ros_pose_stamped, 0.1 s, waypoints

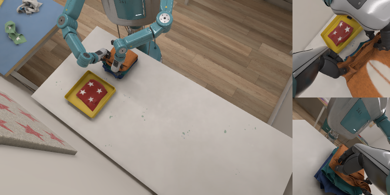R 442 -168 100, -12 9 -99, -78 61 15, 8, tips 17 36 125, 21 59 125, 4 60 125. L 521 -61 100, -26 19 -95, -76 57 32, 6, tips 15 -38 123, 21 -59 125, 4 -59 125. Base. Camera 1121 169 1196, -34 -5 -94, -2 100 -5
right_pose: {position: {x: 0.4416, y: -0.1681, z: 0.1000}, orientation: {x: 0.439, y: -0.895, z: -0.067, w: 0.036}}
right_gripper: {position: 0.0081}
right_thumb: {thumb_x: 0.0169, thumb_y: 0.0361, thumb_z: 0.1246}
right_index: {index_x: 0.0212, index_y: 0.0589, index_z: 0.1255}
right_middle: {middle_x: 0.0037, middle_y: 0.0596, middle_z: 0.1254}
left_pose: {position: {x: 0.5210, y: -0.0609, z: 0.0998}, orientation: {x: 0.442, y: -0.883, z: -0.144, w: 0.074}}
left_gripper: {position: 0.0061}
left_thumb: {thumb_x: 0.0149, thumb_y: -0.0377, thumb_z: 0.1232}
left_index: {index_x: 0.0208, index_y: -0.0586, index_z: 0.1247}
left_middle: {middle_x: 0.0038, middle_y: -0.0590, middle_z: 0.1248}
base: {forward: 0.0000, left: 0.0000, turn_left: 0.000}

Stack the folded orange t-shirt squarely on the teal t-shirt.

right_pose: {position: {x: 0.4437, y: -0.1702, z: 0.0989}, orientation: {x: 0.440, y: -0.895, z: -0.067, w: 0.036}}
right_gripper: {position: 0.0176}
right_thumb: {thumb_x: 0.0139, thumb_y: 0.0291, thumb_z: 0.1246}
right_index: {index_x: 0.0212, index_y: 0.0639, index_z: 0.1255}
right_middle: {middle_x: 0.0047, middle_y: 0.0646, middle_z: 0.1254}
left_pose: {position: {x: 0.5235, y: -0.0632, z: 0.0986}, orientation: {x: 0.443, y: -0.884, z: -0.135, w: 0.065}}
left_gripper: {position: 0.0199}
left_thumb: {thumb_x: 0.0149, thumb_y: -0.0277, thumb_z: 0.1252}
left_index: {index_x: 0.0208, index_y: -0.0646, index_z: 0.1258}
left_middle: {middle_x: 0.0038, middle_y: -0.0640, middle_z: 0.1258}
base: {forward: 0.0002, left: 0.0004, turn_left: 0.000}
